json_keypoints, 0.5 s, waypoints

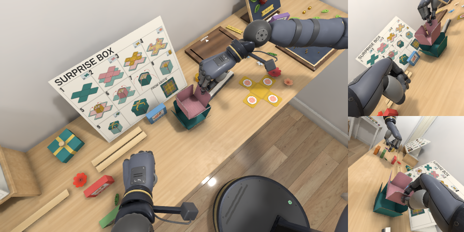R 591 -169 149, 12 32 -94, 46 82 34, 0, tips 15 43 124, 16 54 125, 6 45 63, -10 43 56, -22 42 51. L 582 133 153, 14 -15 -98, -69 69 -20, 0, tips 21 -45 81, 17 -48 125, 6 -43 75, -10 -40 66, -23 -39 60. Base. Camera 462 134 653, 29 -30 -91, -80 -59 -6
{"right": {"points": [576.2, -207.7, 261.8, 586.1, -177.6, 145.6, 595.2, -161.2, 152.3], "thumb": [14.8, 42.9, 124.1], "index": [16.3, 53.8, 125.3], "middle": [6.4, 44.9, 62.7], "ring": [-9.8, 42.7, 55.8], "little": [-22.0, 41.7, 50.9]}, "left": {"points": [564.8, 150.4, 270.0, 574.9, 139.8, 150.5, 588.7, 125.9, 154.6], "thumb": [20.8, -44.5, 80.6], "index": [17.2, -47.9, 124.5], "middle": [6.3, -43.3, 74.6], "ring": [-10.2, -40.2, 65.8], "little": [-22.5, -39.0, 59.8]}, "base": [0.0, 0.0, 0.000]}

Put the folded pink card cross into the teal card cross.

{"right": {"points": [578.8, -198.8, 222.0, 587.1, -174.5, 104.4, 596.4, -157.7, 110.2], "thumb": [16.8, 56.7, 118.9], "index": [19.3, 39.7, 119.5], "middle": [6.4, 44.8, 62.5], "ring": [-10.2, 42.3, 55.9], "little": [-21.7, 41.7, 50.8]}, "left": {"points": [565.0, 150.3, 269.8, 575.2, 139.7, 150.3, 589.0, 125.8, 154.3], "thumb": [20.7, -44.6, 80.7], "index": [17.0, -47.9, 124.9], "middle": [6.1, -42.9, 74.3], "ring": [-10.2, -40.2, 65.7], "little": [-22.4, -38.3, 59.5]}}
